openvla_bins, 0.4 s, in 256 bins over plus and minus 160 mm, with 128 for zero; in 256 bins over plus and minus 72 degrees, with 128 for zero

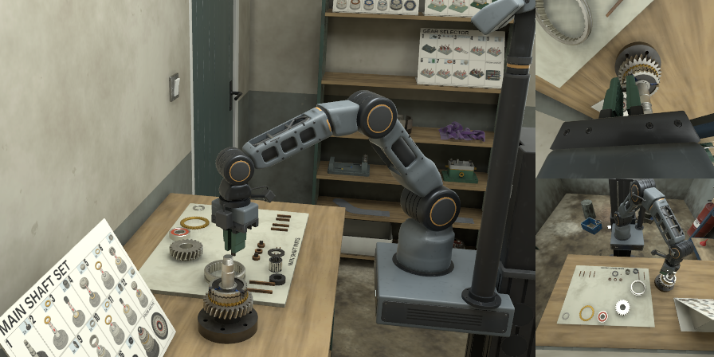R -75 150 1412, -2 94 34, 80 22 -55, 9. Base. Camera 793, 2 -94 -34

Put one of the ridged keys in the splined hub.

126 138 124 129 128 128 0 128 128 128
